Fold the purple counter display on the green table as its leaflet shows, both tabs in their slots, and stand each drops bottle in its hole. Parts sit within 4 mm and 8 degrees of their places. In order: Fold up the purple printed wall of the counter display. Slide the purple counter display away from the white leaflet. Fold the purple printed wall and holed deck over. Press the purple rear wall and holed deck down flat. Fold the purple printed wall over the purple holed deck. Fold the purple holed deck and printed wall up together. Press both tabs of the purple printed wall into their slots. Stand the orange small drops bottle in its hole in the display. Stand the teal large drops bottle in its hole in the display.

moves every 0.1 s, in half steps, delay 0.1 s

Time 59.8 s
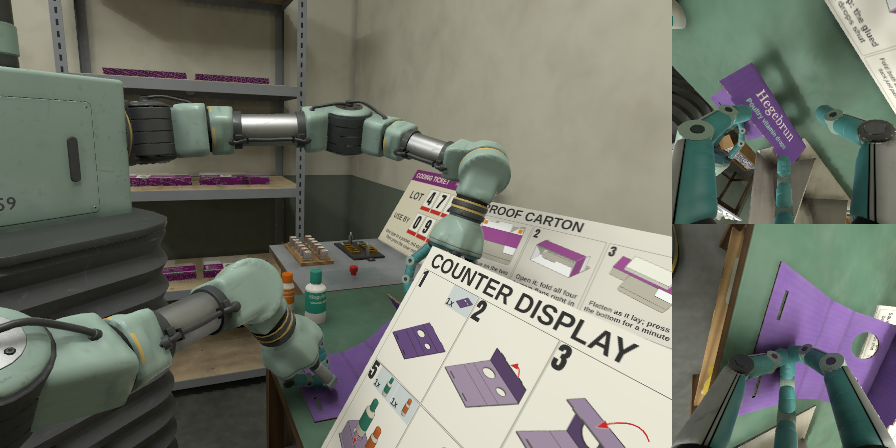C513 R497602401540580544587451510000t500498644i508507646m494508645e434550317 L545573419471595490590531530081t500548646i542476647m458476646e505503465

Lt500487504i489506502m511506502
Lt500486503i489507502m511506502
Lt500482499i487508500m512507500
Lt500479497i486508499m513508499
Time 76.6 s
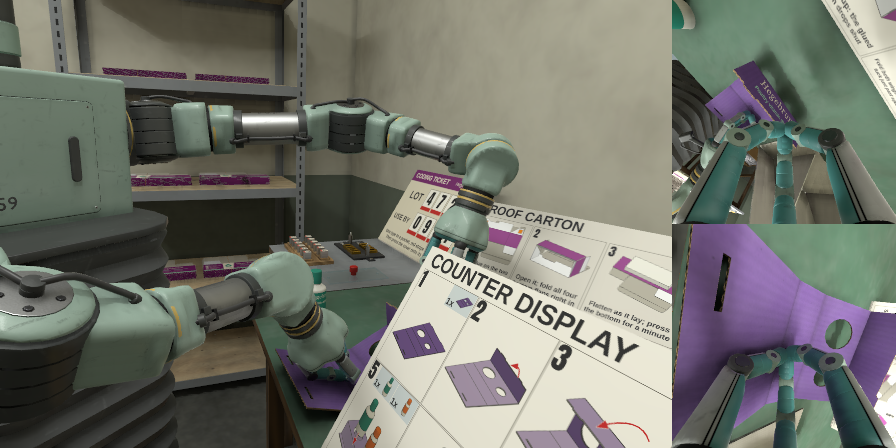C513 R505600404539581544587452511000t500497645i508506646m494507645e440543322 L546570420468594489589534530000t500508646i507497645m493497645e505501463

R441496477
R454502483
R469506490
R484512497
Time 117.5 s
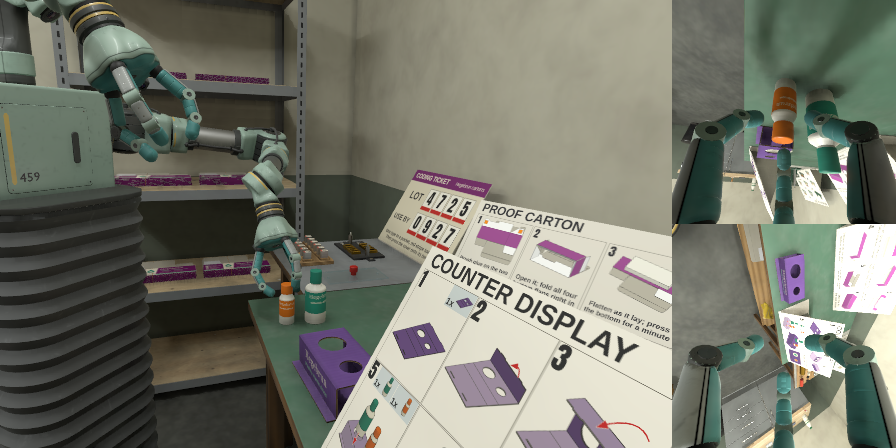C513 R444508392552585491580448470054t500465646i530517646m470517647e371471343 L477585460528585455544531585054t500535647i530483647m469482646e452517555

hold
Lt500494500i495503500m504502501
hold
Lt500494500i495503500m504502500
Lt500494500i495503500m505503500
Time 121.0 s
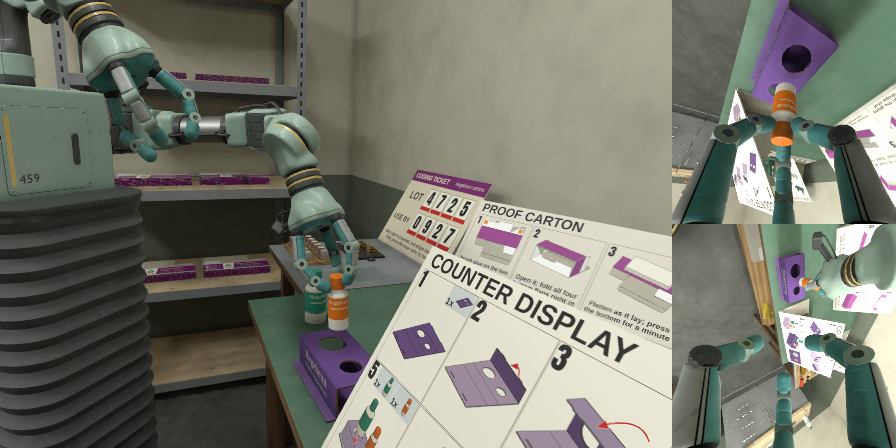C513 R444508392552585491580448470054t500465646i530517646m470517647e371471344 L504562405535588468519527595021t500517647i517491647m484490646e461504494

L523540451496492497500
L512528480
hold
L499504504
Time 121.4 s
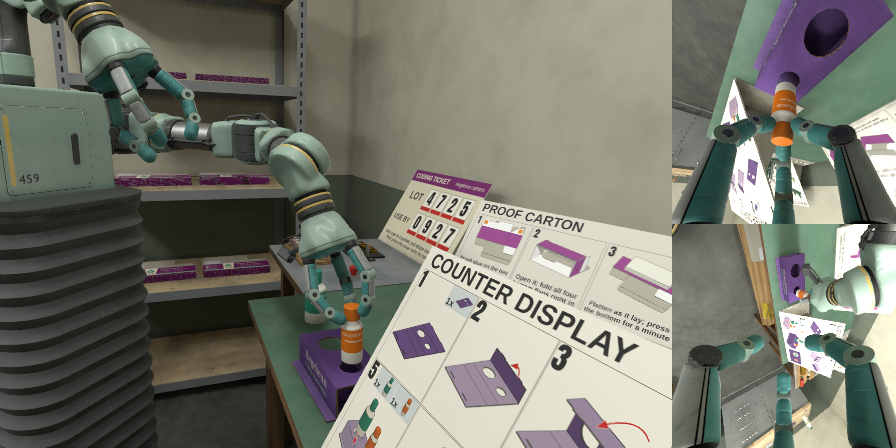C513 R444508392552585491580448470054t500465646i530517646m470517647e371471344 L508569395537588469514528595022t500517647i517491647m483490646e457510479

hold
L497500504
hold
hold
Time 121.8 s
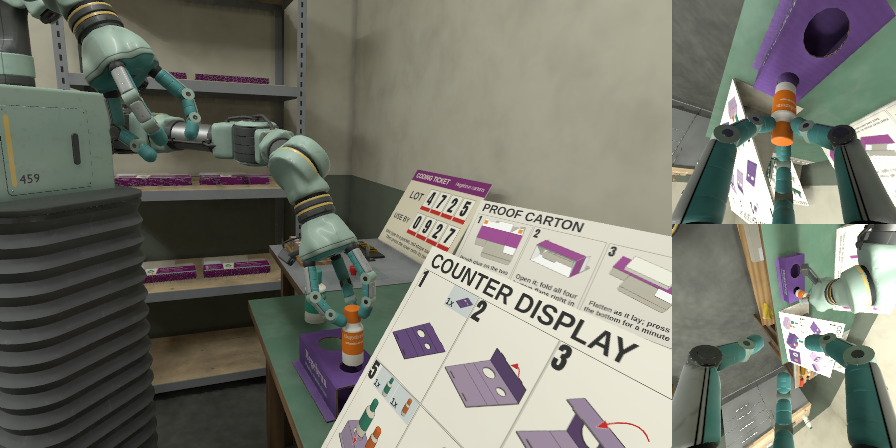C513 R444508392552585491580448470054t500465646i530517646m470517647e371471344 L508569395537587468515528595022t500517647i517491647m483490646e457511479

hold
L497496506
hold
hold
L497496504
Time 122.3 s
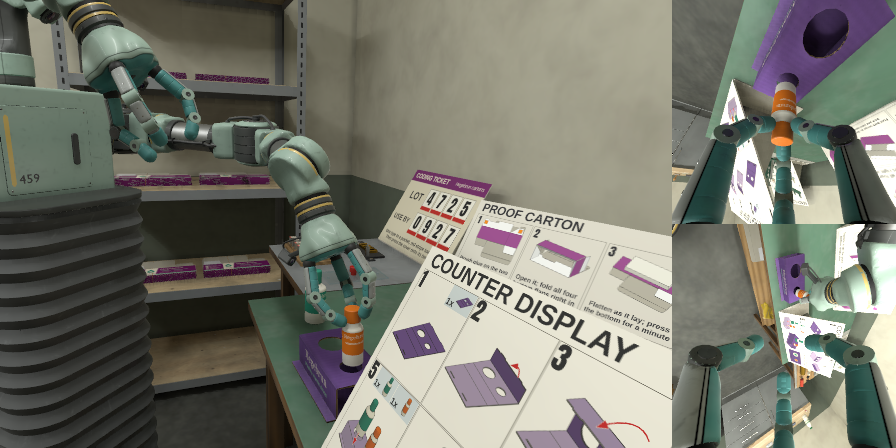C513 R444508392552585491580448470054t500465646i530517646m470517647e371471344 L508569396537587468515528595022t500517647i517491647m483490646e457511479

hold
Lt501490496i487509493
hold
L497498504500500502500
L499502506501500504500
L499508506503500507500
L501514506503500507500
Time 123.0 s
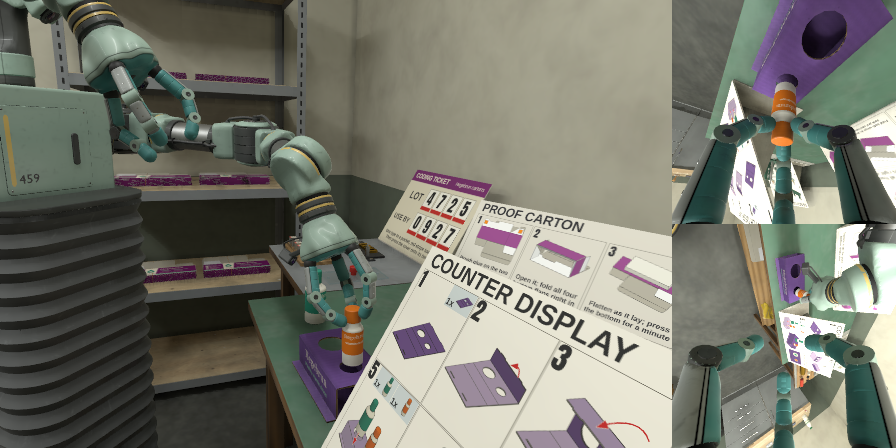C513 R444508392552585491580448470054t500465646i530517646m470517647e371471344 L508570396536588469514528595022t500517647i517491647m483490646e457511479

L499520506
L499524504
L497532504
L497544504500500500500t501490495m507504497
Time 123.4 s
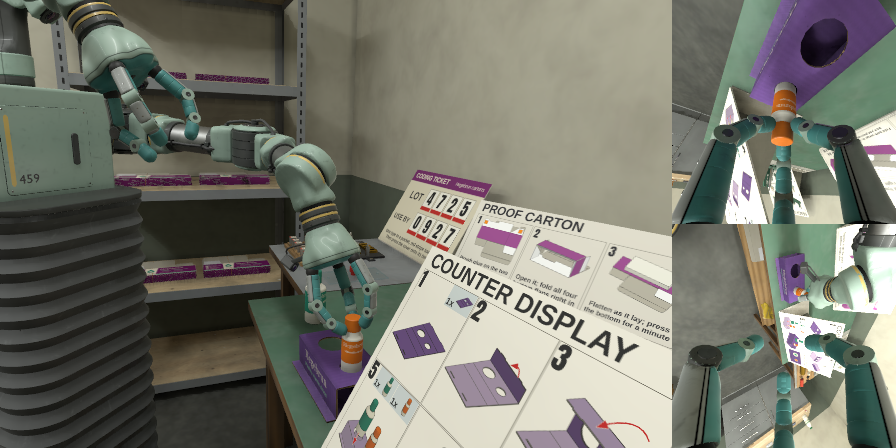C513 R444508392552585491580448470054t500465646i530517646m470517647e371471344 L509574397533589470514527595022t500517647i517491647m483490646e457513478

L497550504
L499546504
L498536502
L497522504
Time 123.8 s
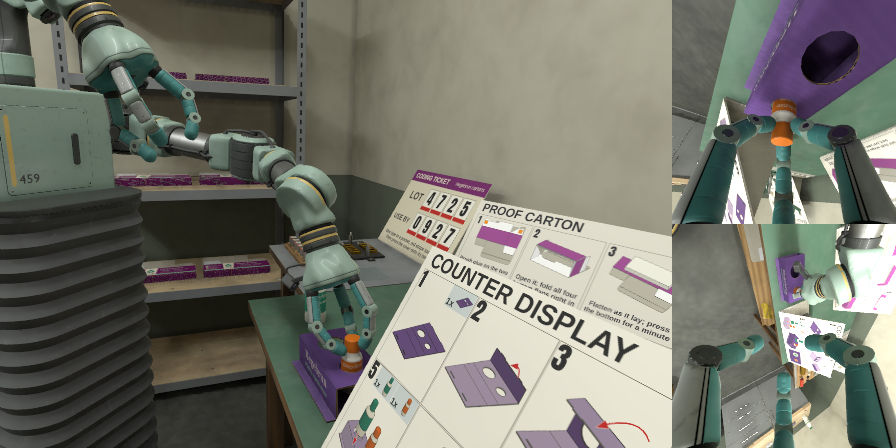C513 R444508392552585491580448470054t500465646i530517646m470517647e371471344 L509583397533589470514527595022t500517647i517491647m483490646e455520476

L495510503
hold
hold
hold
L498500502t501493497i491507495m505503498
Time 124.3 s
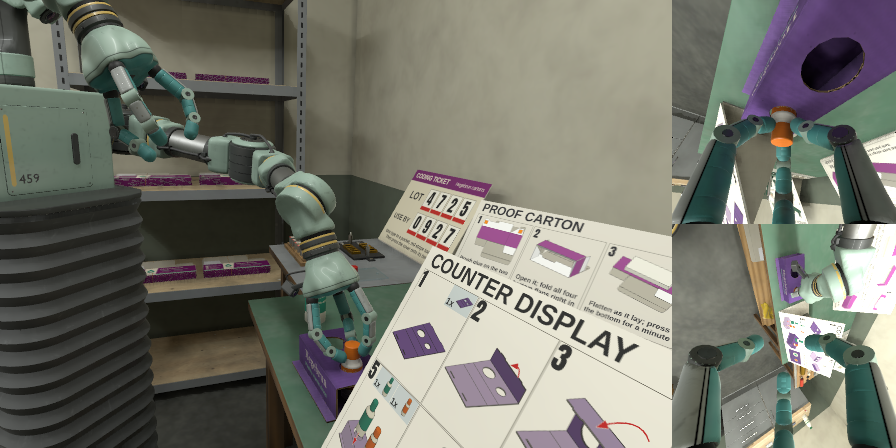C513 R444508392552585491579448470054t500465646i530517646m470517647e371471344 L509585397533589470514527595021t500517646i517490647m483490646e455521476

Lt500498499i497502498m502501499
Lt500501500i501500500m499500500
Lt500502500i502499500m498499500
Lt500503500i503499500m497498500
Lt500504500i504498500m497498500
Lt500513500i510495500m490494500
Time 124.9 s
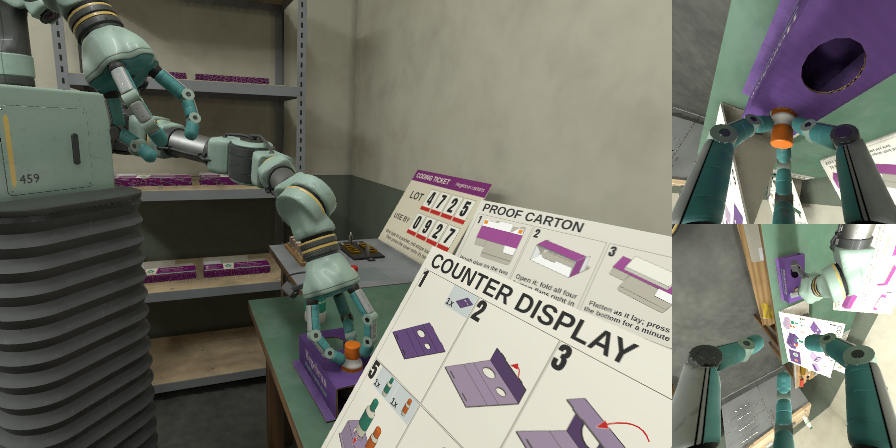C513 R444508392552585491580448469054t500465646i530517646m470517647e371471344 L509585397533589470514527595029t500521646i520488647m480488646e455521476

Lt500514500i510494500m490494500
Lt500511500m492496500
hold
hold
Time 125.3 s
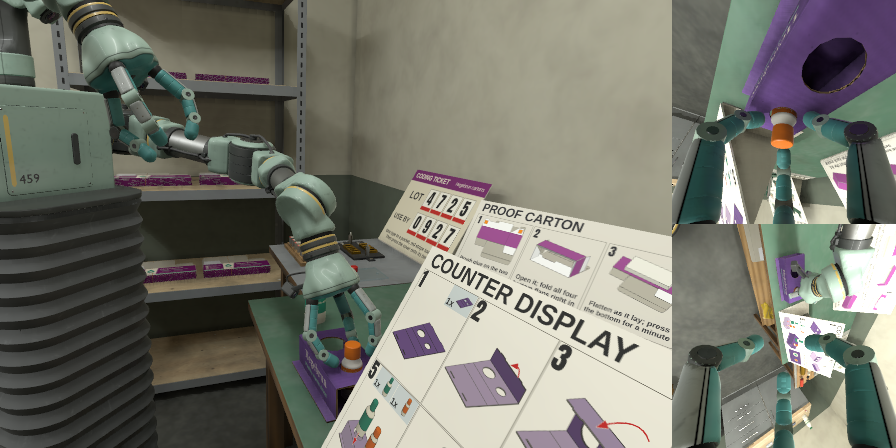C513 R444508392552585491580448470054t500465646i530517646m470517647e371471344 L509585397533589470514527595052t500534647i529483647m471483647e455521476

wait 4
L495490505
L493480507
L490462510
L485444516
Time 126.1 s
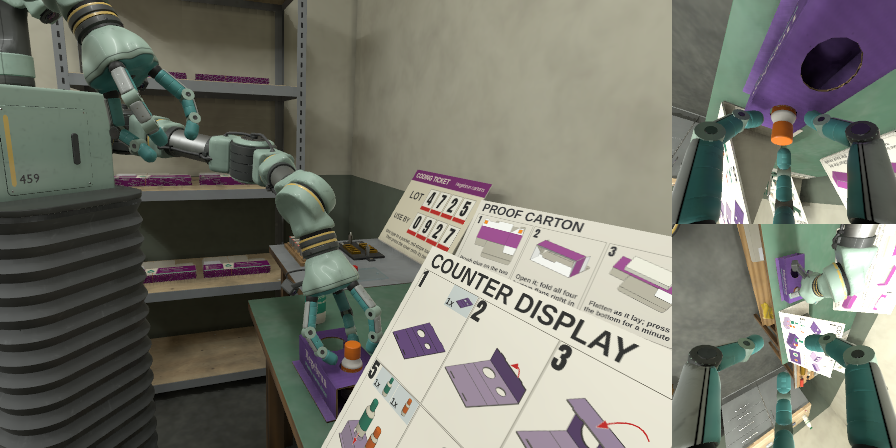C513 R444508392552585491580448470054t500465646i530517646m470517647e371471344 L508583397533589470514527595053t500535647i530482647m470483647e455520477

L479422529
L473406546500502498500
L468412577501502494500
L464428605503504492500
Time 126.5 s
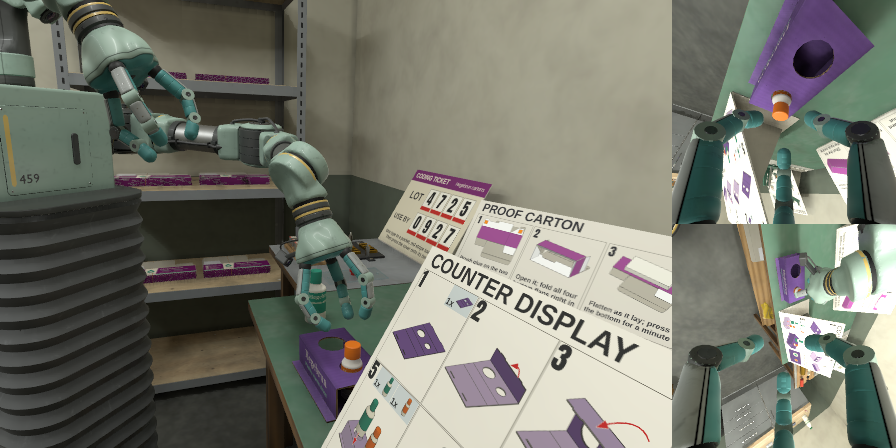C513 R444508392552585491580448469054t500465646i530517646m470517647e371471344 L504568404535589469515527595053t500535647i530482647m470483647e460509489

L460450629504506491500
L460462641503506492500
L459476647501508492500
L459484649501506494500e490486653
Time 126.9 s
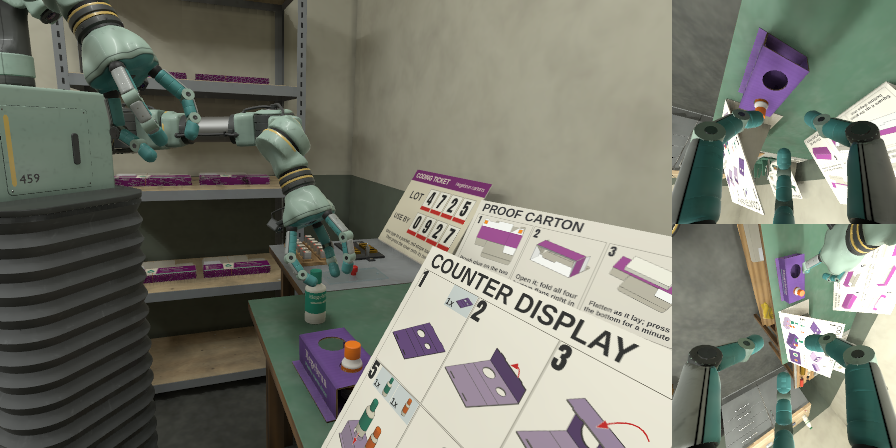C513 R444508392552585491580448470054t500465646i530517646m470517647e371471344 L498561427539587469519525595053t500535647i530482647m470483647e463503514

L456494651501508496500e479492651
L456498651498508498500e466498652
L459508645498508498500
L462512631496506499500
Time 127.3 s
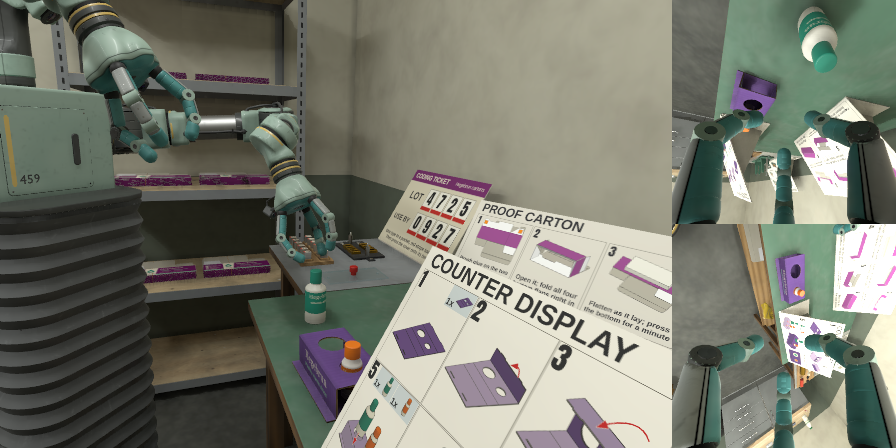C513 R444508392552585491580448470054t500465646i530517646m470517647e371471344 L492561450540586467524525594054t500535647i530482647m470483647e460502535

L472510599
L480510565498504502500
L488504530
L494502511
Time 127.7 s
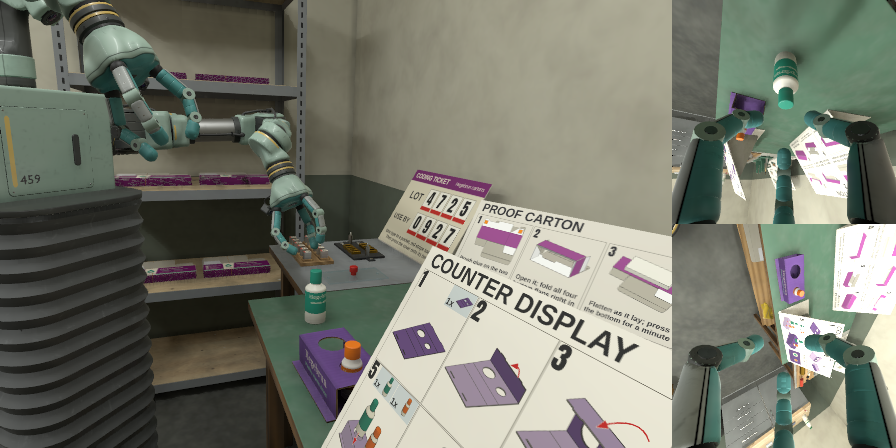C513 R444507393552585491580448470054t500465646i530517646m470517647e371471344 L487563467539585464527527593054t500535647i530482647m470483647e452505555

hold
hold
hold
hold
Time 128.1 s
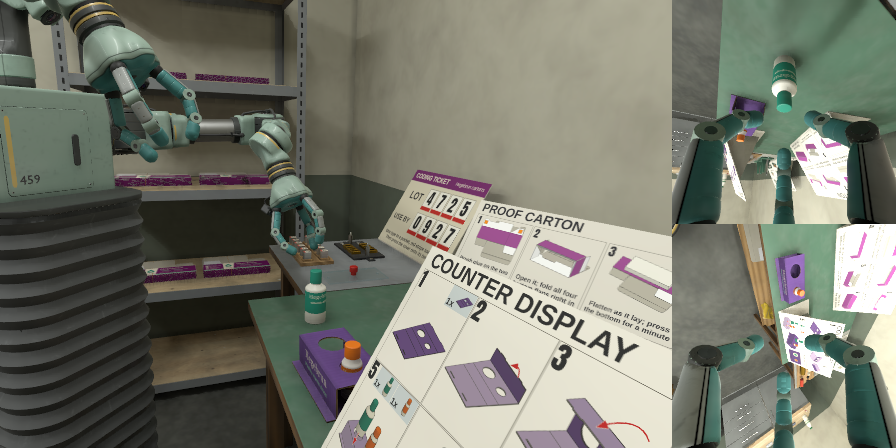C513 R444508392552585491580448470054t500465646i530517646m470517647e371472344 L487563467539585464527527593054t500535647i530482647m470483647e451505557

hold
L498496498
hold
hold
L496496497
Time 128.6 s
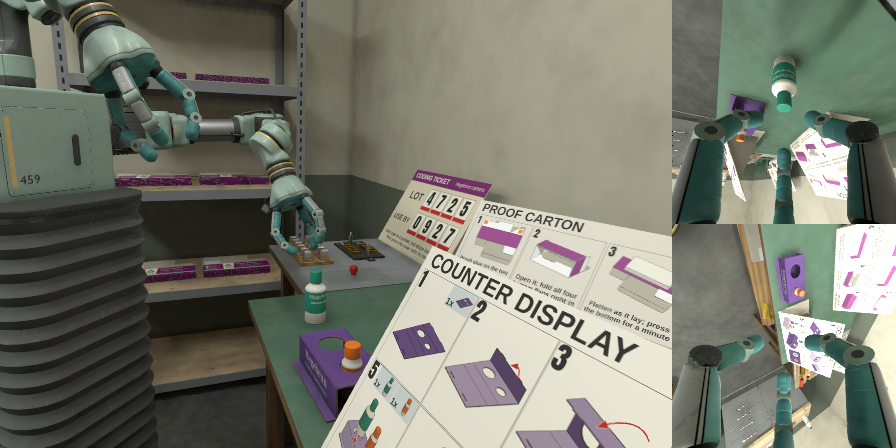C513 R444508392552585491580448470054t500465646i530517646m470517647e371471344 L487563467539585464527527593054t500535647i530482647m470483647e451505557

hold
hold
L498506498
L503516496
L507534493500498498500
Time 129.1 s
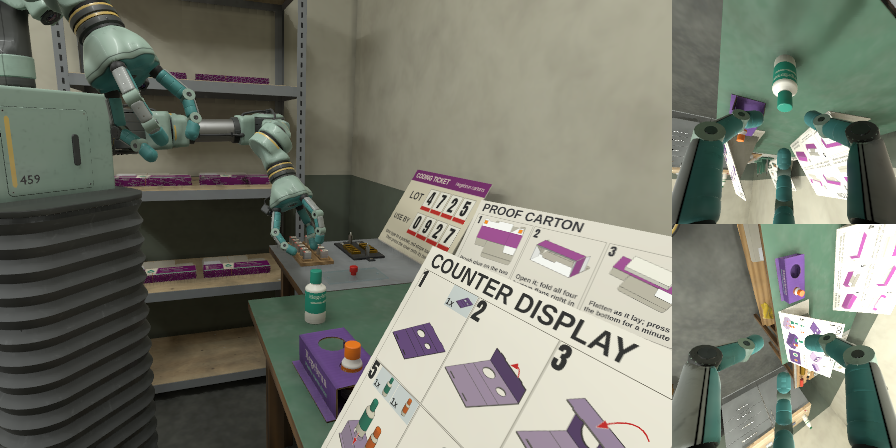C513 R444508392552585491580448470054t500465646i530517646m470517647e371471344 L487564467538585464527527593054t500535647i530482647m470483647e451506557

L512546490
L512552488
L513548486e512520480
L510538488
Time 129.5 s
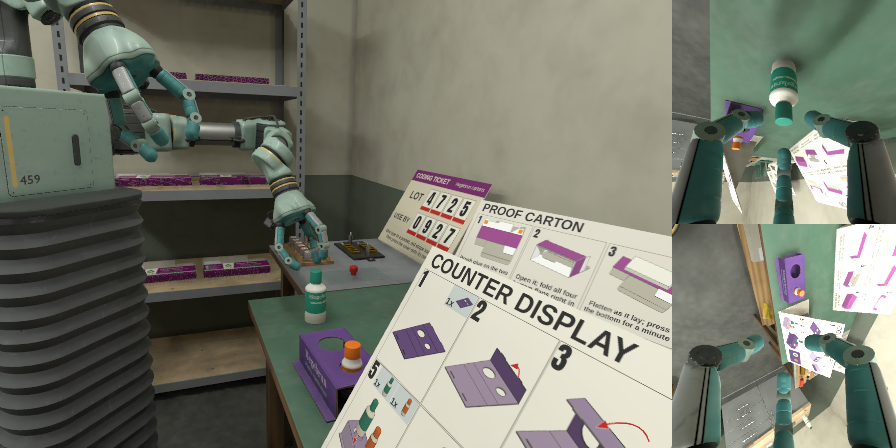C513 R444508392552585491580448470054t500465646i530517646m470517647e371472344 L490572465539585465526526593054t500535647i530482647m470483647e453509555

L508532489
L505520493
L503514494
hold
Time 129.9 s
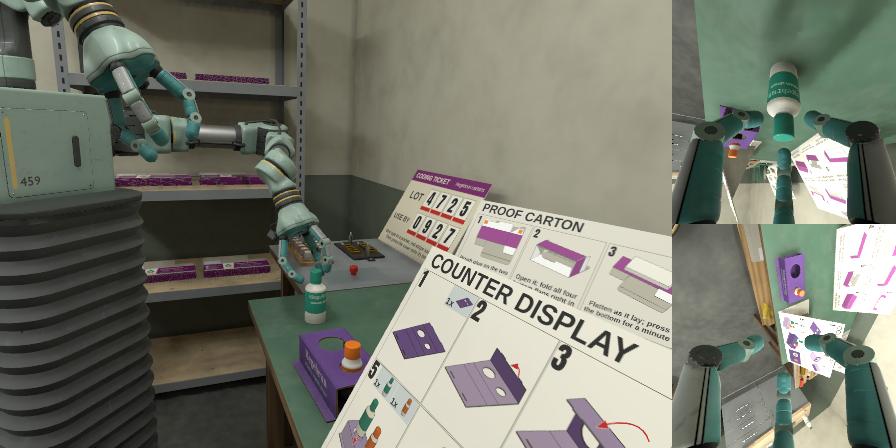C513 R444508392552585491580448470054t500465646i530517646m470517647e370472344 L491578463539585465526526593054t500535647i530482647m470483647e454512552

hold
hold
Lt500496500i496502500m504502500
Lt500495500i496503500
Lt500495500i496503500m504502500
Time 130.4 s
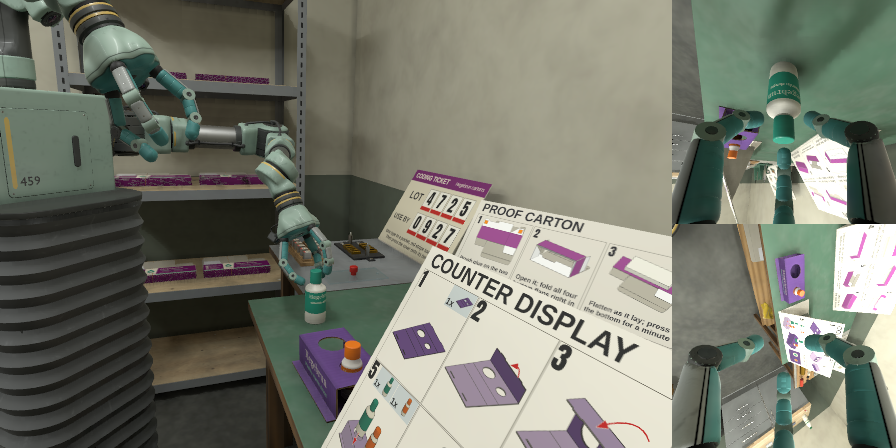C513 R444508392552585491580448470054t500465646i530517646m470517647e371472344 L492578463539585465526526593050t500533647i528483647m471484647e454513551

Lt500495500i496503500m504502500
Lt500495500i496503500m504502500
Lt500495500i496502500m504502500
Lt500495500i495502500m504503500
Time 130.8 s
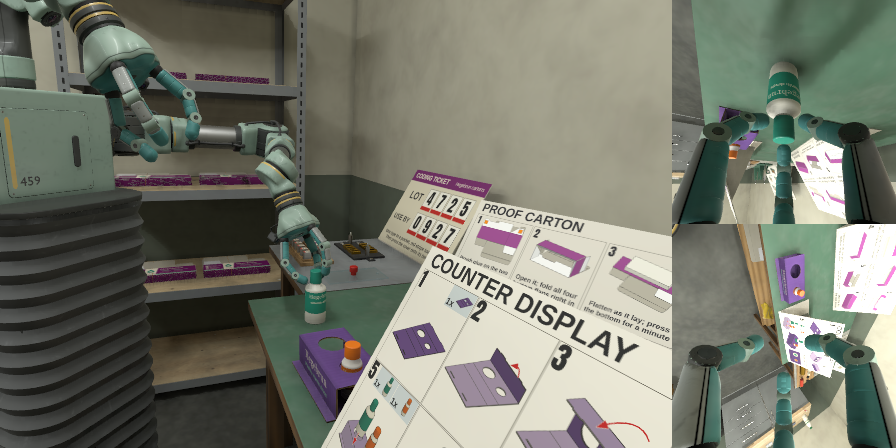C513 R444508392552585491580448470054t500465646i530517646m470517647e371472344 L492578463539585465526526593038t500526647i524487647m476486647e454513551

Lt500495500i495502500m504503500
Lt500495500i496503500m504503500
Lt500495500i496503500m504502500
Lt500495500i496503500m505502500
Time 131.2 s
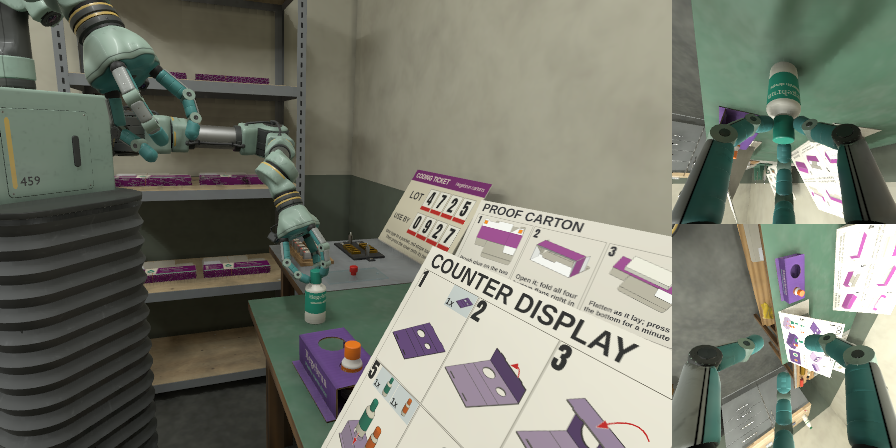C513 R444508392552585491580448470054t500465646i530517646m470517647e371472344 L492578463539585465526526593027t500520647i519489647m481489647e454513551

Lt500501500i499500500m505502500
Lt500497498i496502498m503502498
Lt500494497i492505496m507504496
Lt500491496i489506495m509505495
Lt500493498i492505496m507504497
hold
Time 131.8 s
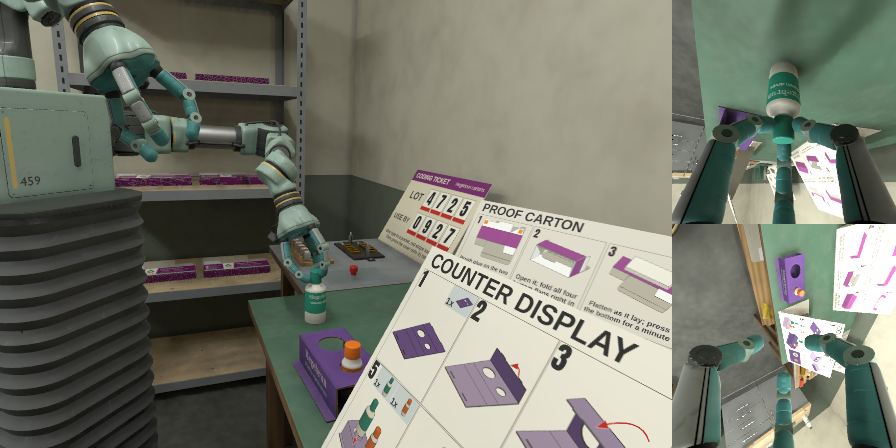C513 R444508392552585491580448470054t500465646i530517646m470517647e371472344 L492578463539585465526526593023t500519646i517490647m483490646e454513551

Lt500494498
Li492506496
hold
Lt500493497m507505496
Li491506496m508505496
hold
L496488499i491507495
L498476498
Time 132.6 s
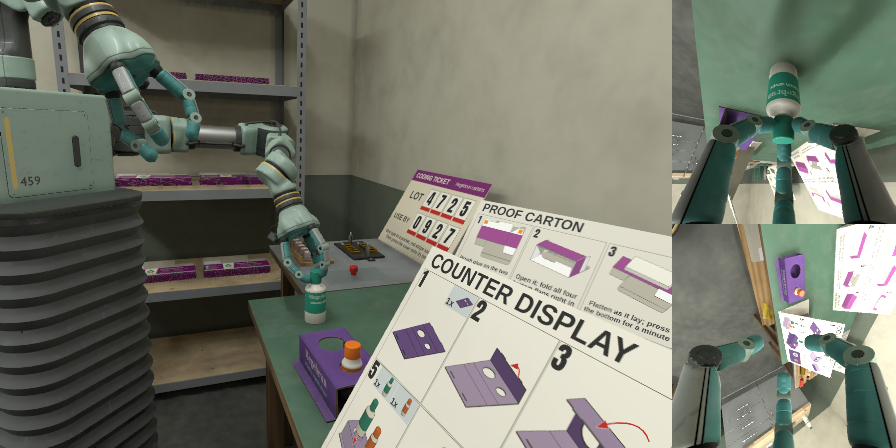C513 R444508392552585491580448470054t500465646i530517646m470517647e371472344 L492578463539585465526526593023t500519647i517490647m483490646e454512551

L500452490498502500500t500492497
L502432476500504500500i490507495
L508418443500510498500t500491496
L515418407502514498500i489507494m508505496e532452414
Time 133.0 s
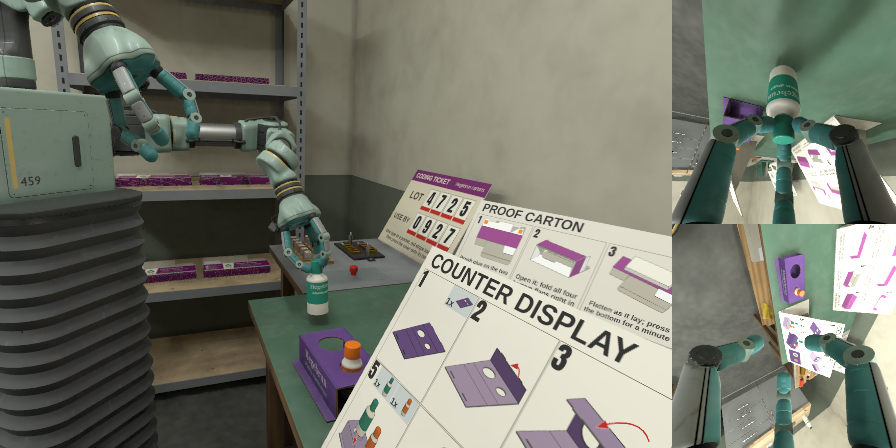C513 R444508393552585491580448470054t500465646i530517646m470517647e371472344 L492570461539585464528526592022t500519647i517490647m484491646e454510551

L521430372502520498500
L527444352502522500500
L527462342502524500500
L526476344498524500500
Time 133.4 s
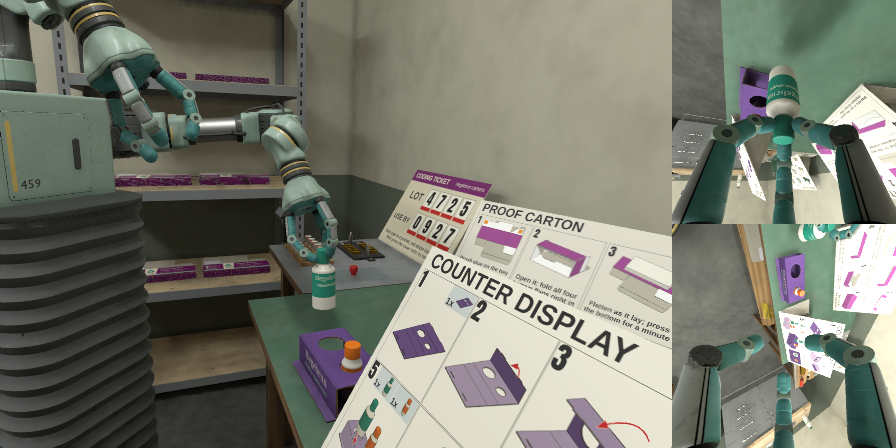C513 R444508392552585491580448470054t500465646i530517646m470517647e370472344 L497559439534585461538525589022t500519647i517490646m484491646e460503534

L523500366498522500500
L517514395496516499500
L512522437496510499500
L503520472
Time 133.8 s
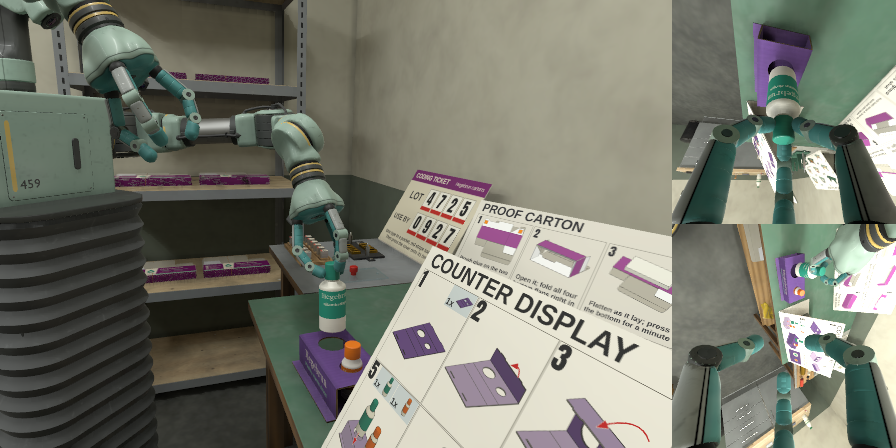C513 R444508392552585491580448470054t500465646i530517646m470517647e370472344 L501560415529585456549526583022t500519647i517490646m484491646e463505508

L501510494498502498500i490508495
hold
L498498502
hold
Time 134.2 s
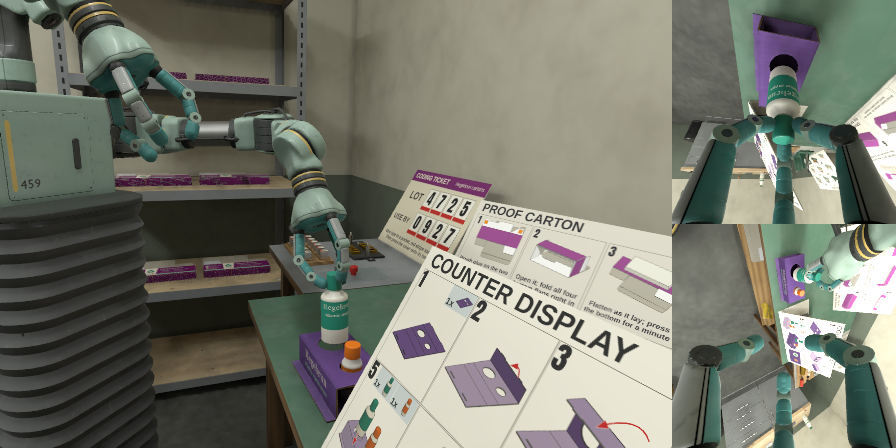C513 R444508392552585491580448470054t500465646i530517646m470517647e370472344 L501562414529585455550526582022t500519647i517490647m484491646e463506507

hold
L498500502504500503500
L500506502509500504500
L500510502511500504500
L500516502511500504500
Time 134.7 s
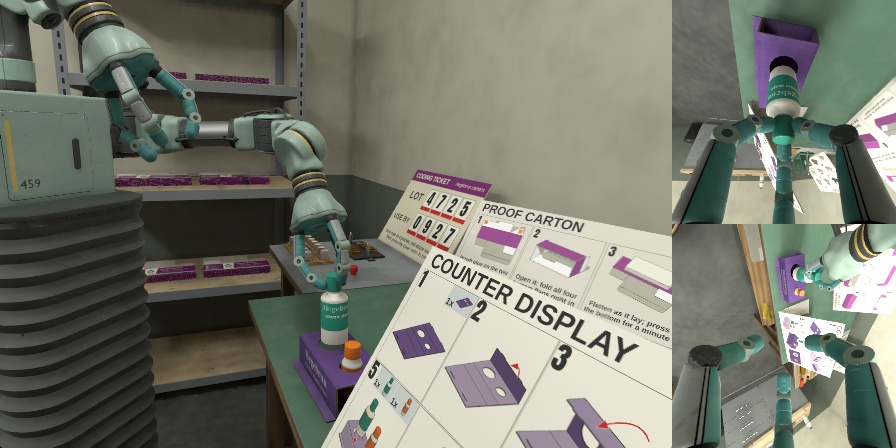C513 R444508392552585491580448470054t500465646i530517646m470517647e370472344 L501563414528586457550525583022t500519647i517490647m484491646e463506506

L498520502
L498526502t500490496i490509494m507505497
L498536502
L499548504
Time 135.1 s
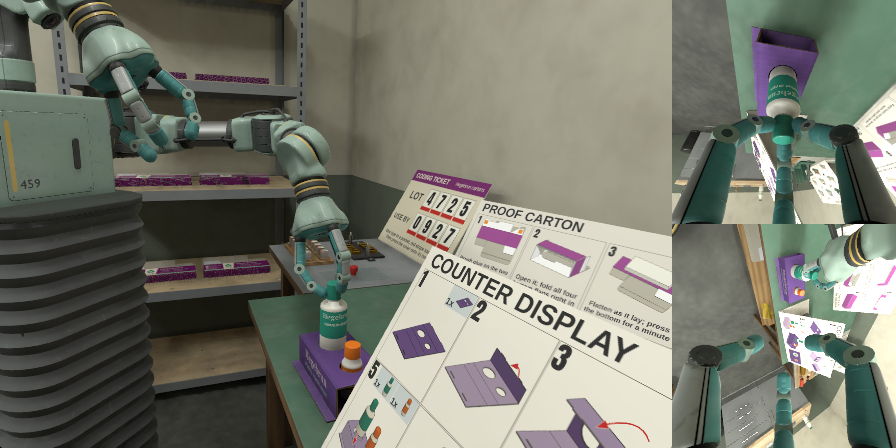C513 R444508392552585491580448470054t500465646i530517646m470517647e370472344 L501567414526589462550522584022t500519647i517490647m484491646e463507503

L497552504
L498546502
L498530502
L498516502
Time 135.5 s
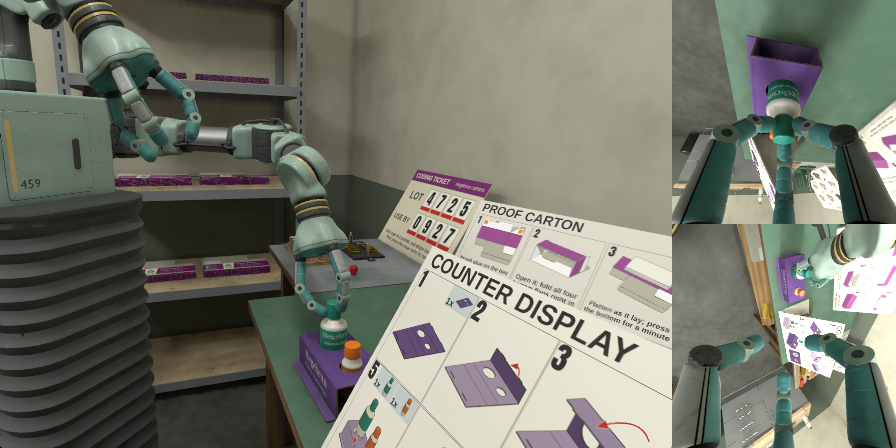C513 R444508392552585491580448470054t500465646i530517646m470517647e370472344 L502576414526589462550522584022t500519647i517491646m484491646e463513503

hold
hold
hold
hold
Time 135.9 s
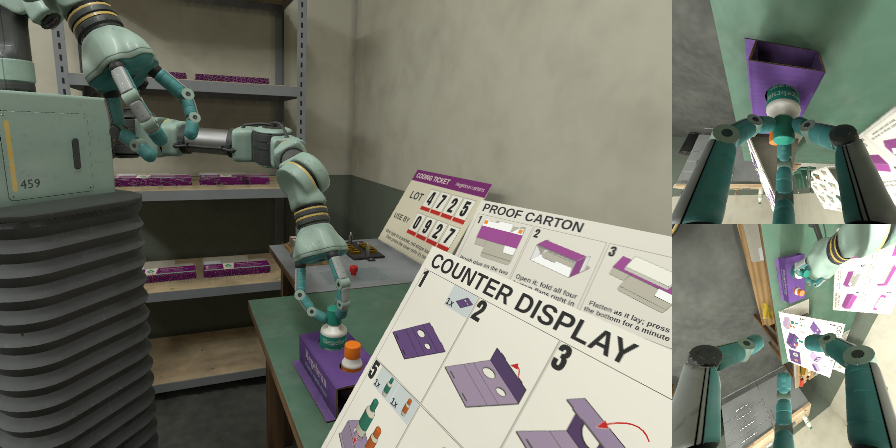C513 R444508392552585491579448470054t500465646i530517646m470517647e370472344 L502578414526588461550522584022t500519647i517491646m484491646e463514503

L496504501t500495498i495504498m503502499
Lt500501500i500501500m501500500
Lt500502500i501500500m499499500
Lt500503500i503499500m498499500
L498502502t500503500i504498500m497498500
Lt500508500i507496500m493496500
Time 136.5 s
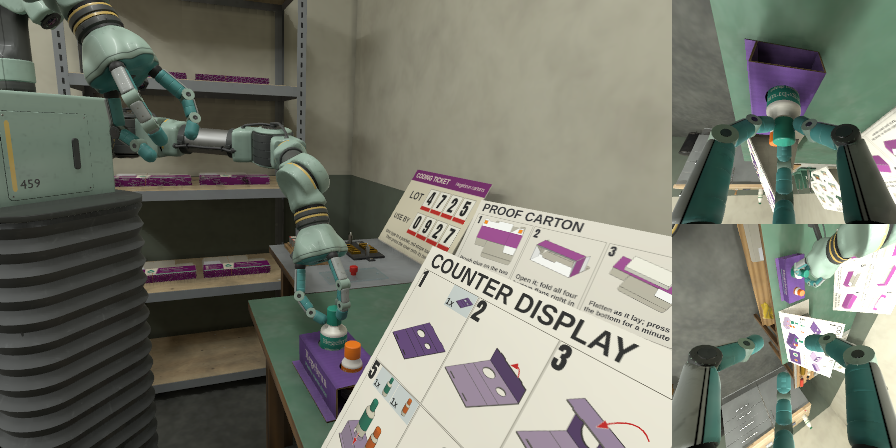C513 R444508392552585491580448470054t500465646i530517646m470517647e370472344 L502578414526589462550522584027t500522647i519489646m481490646e463515502

Lt500515500i513492500m486492500
Lt500519500i516491500m484490500
Lm487492500
Li507496500
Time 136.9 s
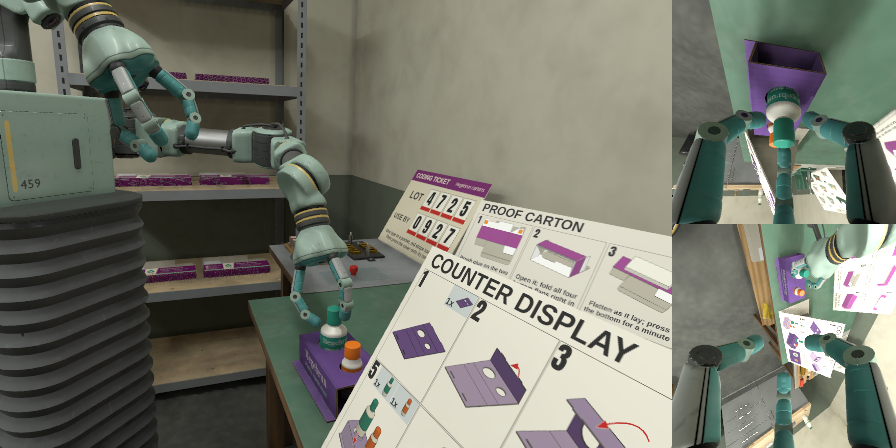C513 R444508392552585491580448470054t500465646i530517646m470517647e370472344 L502578414526589462550522584054t500536647i530483647m470483647e463514502

hold
hold
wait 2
L495492503
L495486505
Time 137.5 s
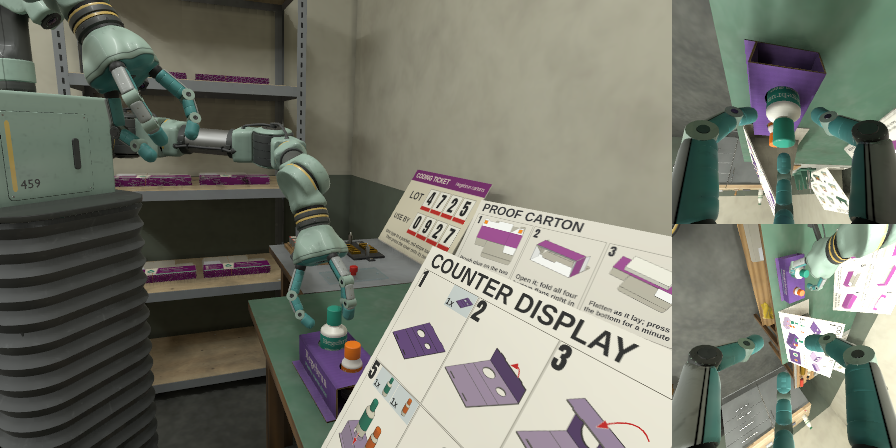C513 R444508392552585491580448470054t500465646i530517646m470517647e370472344 L502578414526589462550522584070t500543647i537479647m463478646e463514502

L492470509
L492452513
L487426516
L484402519
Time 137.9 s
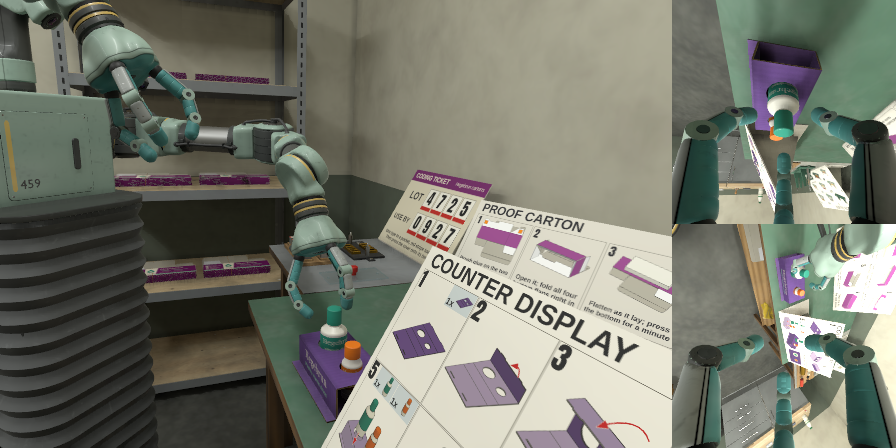C513 R444508392552585491580448470054t500465646i530517646m470517647e370472344 L501573415526588462550522584070t500543647i537479647m463478646e463512504

L485386518
L489380514
L493394507
L495420503
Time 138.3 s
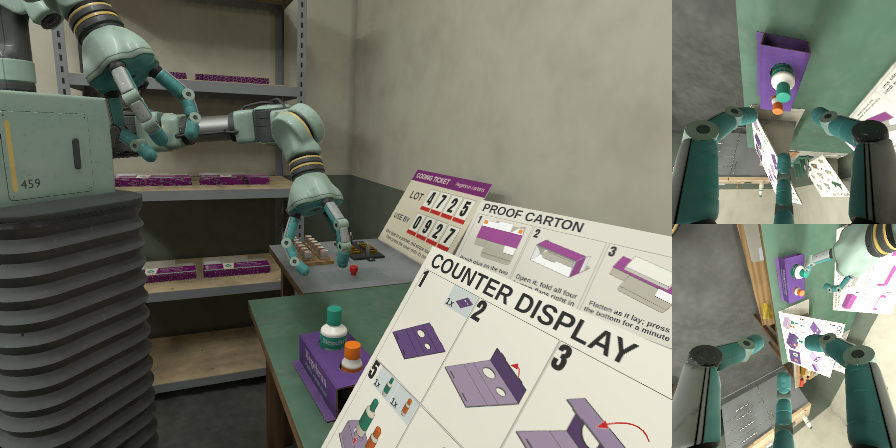C513 R444508392552585491580448470054t500465646i530517646m470517647e370472344 L499554418526588461550522584070t500543647i537479647m463478646e463501508

L498450502
hold
hold
hold
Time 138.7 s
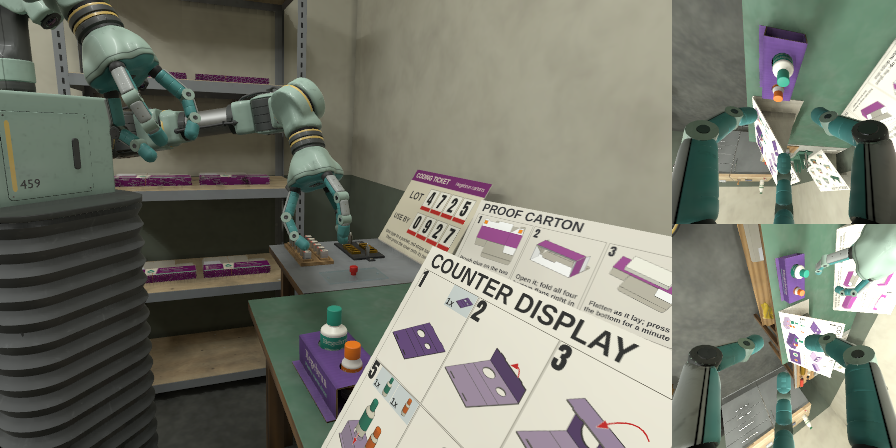C513 R444508392552585491580448470054t500465646i530517646m470517647e370472344 L499546418526589462550522584070t500543647i537479647m463478646e462495508

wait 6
L497498504
hold
hold
hold
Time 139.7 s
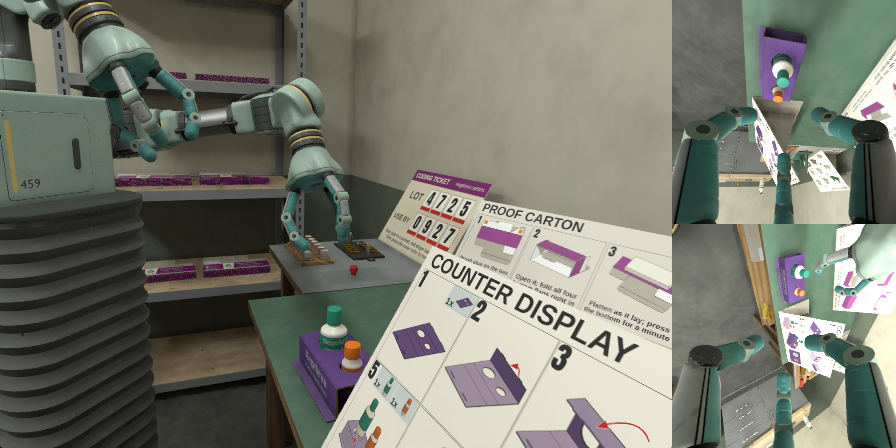C513 R444508392552585491580448470054t500465646i530517646m470517647e370472344 L499546418526589462550522584070t500543647i537479647m463478646e462495509

hold
hold
hold
hold
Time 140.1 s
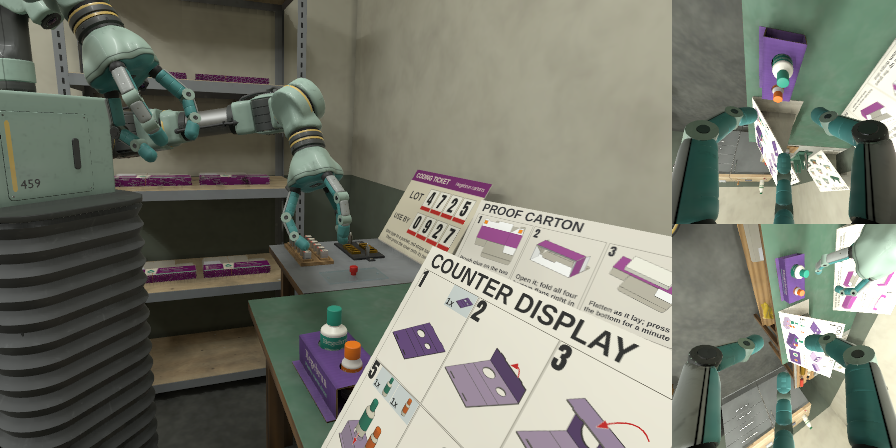C513 R444508392552585491580448470054t500465646i530517646m470517647e370472344 L499546418526589462550522584070t500543647i537479647m463478646e462495509

hold
hold
hold
hold
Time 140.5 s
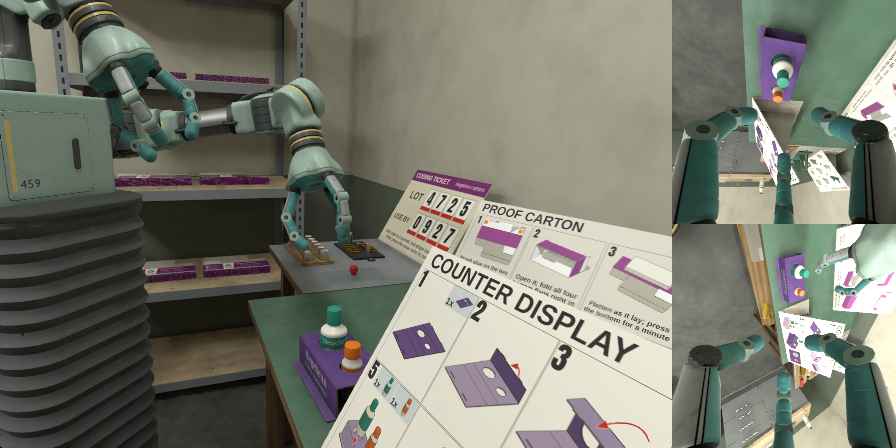C513 R444508392552585491580448470054t500465646i530517646m470517647e370472344 L499546418526589462550522584070t500543647i537479647m463478646e462495509

done
